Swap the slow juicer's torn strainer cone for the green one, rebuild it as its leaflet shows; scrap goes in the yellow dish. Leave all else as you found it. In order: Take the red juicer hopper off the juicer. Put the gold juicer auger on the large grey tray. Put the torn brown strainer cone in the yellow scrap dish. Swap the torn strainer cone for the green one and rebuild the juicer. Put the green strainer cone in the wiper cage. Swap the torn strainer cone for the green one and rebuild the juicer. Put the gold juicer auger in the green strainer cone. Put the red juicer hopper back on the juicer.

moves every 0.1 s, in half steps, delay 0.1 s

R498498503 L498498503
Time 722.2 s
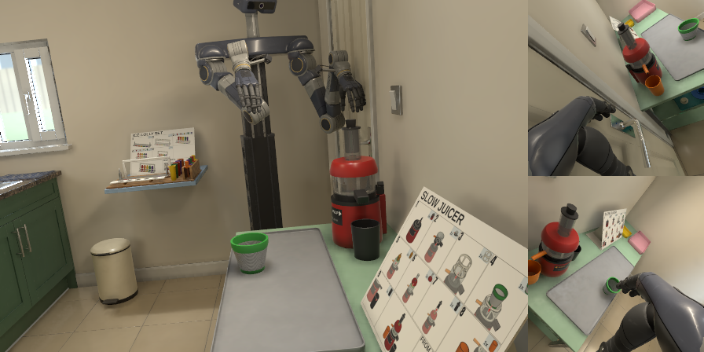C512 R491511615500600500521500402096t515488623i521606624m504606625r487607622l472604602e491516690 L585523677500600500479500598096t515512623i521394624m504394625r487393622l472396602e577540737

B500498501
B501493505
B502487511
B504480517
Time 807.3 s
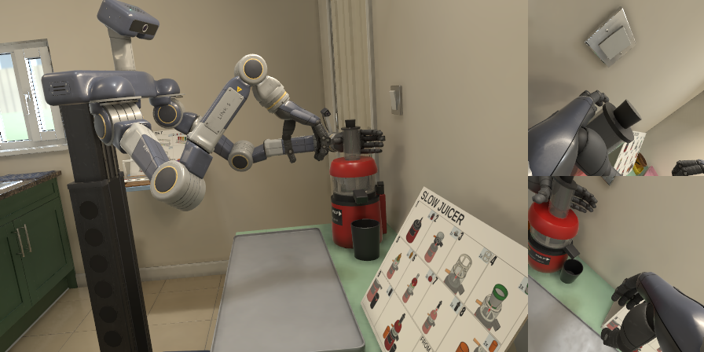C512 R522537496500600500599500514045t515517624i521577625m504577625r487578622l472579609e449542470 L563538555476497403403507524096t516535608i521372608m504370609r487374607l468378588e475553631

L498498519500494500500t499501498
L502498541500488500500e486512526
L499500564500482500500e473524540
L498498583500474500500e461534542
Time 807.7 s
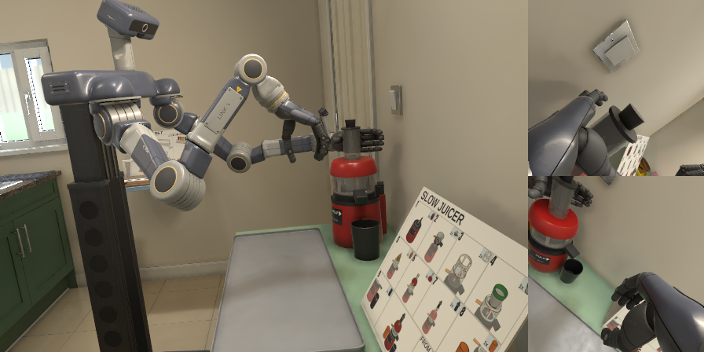C512 R522537496500600500599500514045t515517624i521577625m504577625r487578622l472579609e449542470 L564538561482497402402507518096t515536606i521370607m504370608r488369605l469375583e473555634

L490500587500470500500e448542541
L479498583500470500500
L461500575500470500500
L443496570500470500500
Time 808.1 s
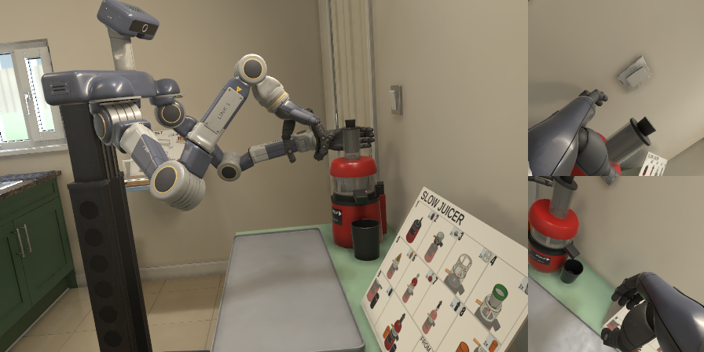C512 R522537496500600500599500514045t515517624i521577625m504577625r487578622l472579609e449542470 L562538579505498400400507495096t515536606i521370607m504370608r488369605l469375583e462564643

L427494563498472500500
L419494557498474499500
L420494552500476498500
L425494547500478500500
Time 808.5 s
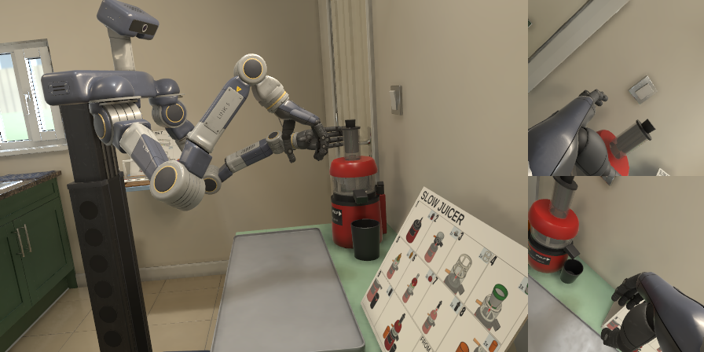C512 R522537496500600500599500514045t515517624i521577625m504577625r487578622l472579609e449542470 L547537593527497404404507473096t515536606i521370607m504370608r488369605l469375583e441575645

L441496535500484500500
L461498524500490500500
L482500513
L495500503
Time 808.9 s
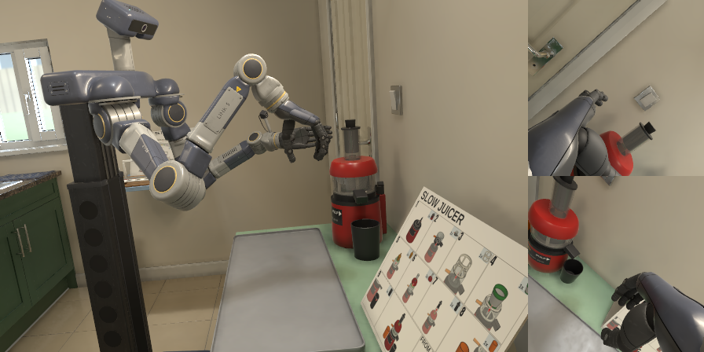C512 R522537496500600500599500514045t515517624i521577625m504577625r487578622l472579609e449542470 L536536601538497408408507462096t515536606i521370607m504370608r488369605l469375583e426581638

hold
hold
hold
hold
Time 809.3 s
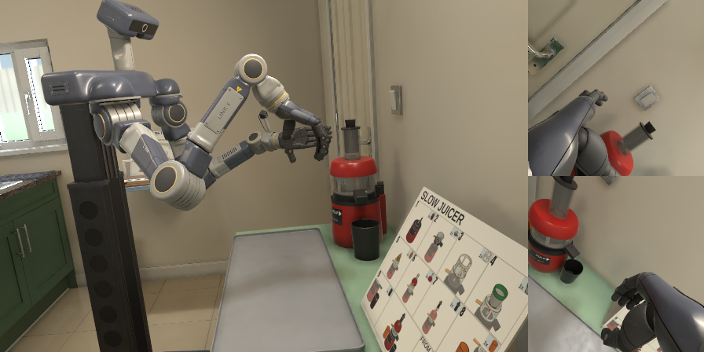C512 R522537496500600500599500514045t515517624i521577625m504577625r487578622l472579609e449542470 L536536601537497407408507462096t515536606i521370607m504370608r488369605l469375583e425581638

hold
hold
hold
hold
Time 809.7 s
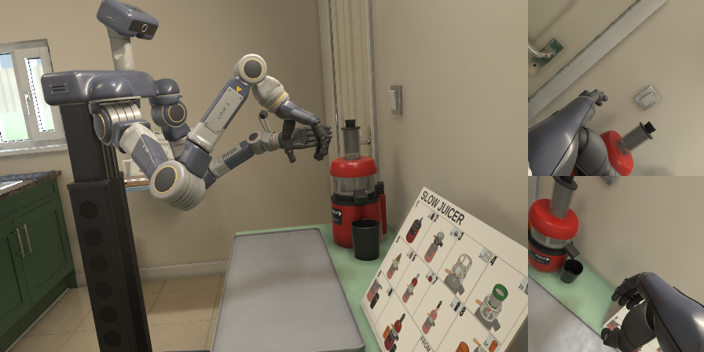C512 R522537496500600500599500514045t515517624i521577625m504577625r487578622l472579609e449542470 L536536601537497407408507462096t515536606i521370607m504370608r488369605l469375583e425581638

hold
hold
hold
hold
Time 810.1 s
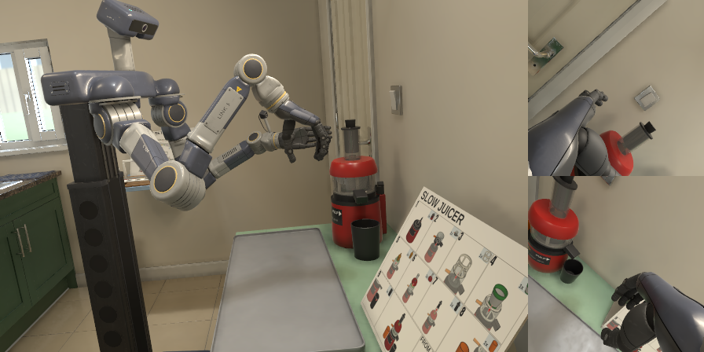C512 R522537496500600500599500514045t515517624i521577625m504577625r487578622l472579609e449542470 L536536601537497407408507462096t515536606i521370607m504370608r488369605l469375583e425581638

done
